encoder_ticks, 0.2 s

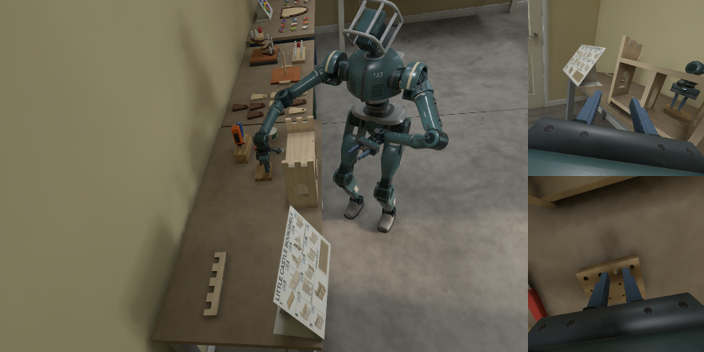R joints 70 35 -75 50 75 -83 73, 594 -344 51, 0 0 -100, 86 51 0, 24. L joints 61 37 -122 128 -54 -93 109, 405 80 153, 97 -25 6, -25 -97 0, 50. Torso joints 412. Base. Camera 1662 695 1386, -52 -52 -68, -58 80 -17
2850,2449,1197,2612,2906,1109,2874,24,2745,2471,664,3499,1438,991,3290,50,412,0,0,2048

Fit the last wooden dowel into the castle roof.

2841,2443,1197,2601,2903,1120,2869,24,2745,2471,664,3499,1438,991,3290,50,412,0,0,2048
